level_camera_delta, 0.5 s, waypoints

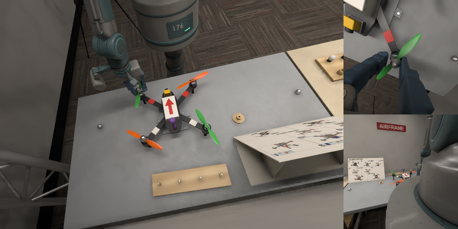R -233 569 414, -1 100 0, -93 0 -36, 31. Base. Camera 684, -11 89 45, 99 12 0

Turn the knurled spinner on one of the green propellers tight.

R514500493500365500500
